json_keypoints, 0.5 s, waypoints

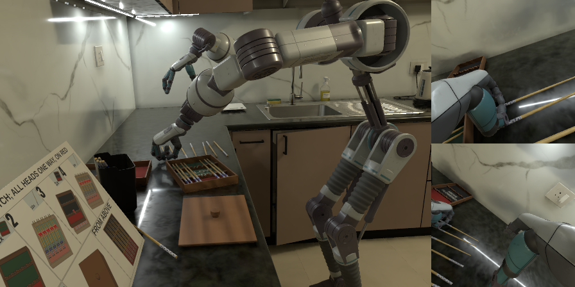R 676 -331 1067, 0 0 -100, 100 0 0, 119, tips 21 -14 152, 30 130 154, 6 130 154. L 783 -54 818, 1 -20 -98, -100 -10 1, 0, tips 24 -47 132, 28 -67 135, 9 -55 81. Base. Camera 814 1361 1284, -16 -95 -28, -98 18 -4
{"right": {"points": [676.1, -330.9, 1186.9, 606.6, -331.3, 1066.9, 745.6, -331.2, 1066.9], "thumb": [21.3, -13.6, 151.9], "index": [29.9, 129.7, 153.6], "middle": [5.7, 130.4, 154.5]}, "left": {"points": [781.9, -30.3, 935.2, 772.6, -54.7, 817.7, 792.5, -52.7, 817.4], "thumb": [24.4, -47.5, 132.4], "index": [27.9, -67.2, 135.3], "middle": [8.8, -55.1, 80.8]}, "base": [0.0, 0.0, 0.000]}

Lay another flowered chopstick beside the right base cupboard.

{"right": {"points": [676.4, -331.4, 1186.5, 606.8, -331.6, 1066.5, 745.8, -331.5, 1066.5], "index": [30.0, 129.5, 153.6], "middle": [5.7, 130.2, 154.5]}, "left": {"points": [782.2, -30.2, 932.2, 772.9, -54.6, 814.6, 793.2, -52.6, 814.4], "thumb": [24.8, -50.0, 131.2], "index": [28.2, -65.2, 133.7], "middle": [8.9, -55.1, 80.8]}, "base": [-0.1, -0.2, 0.000]}
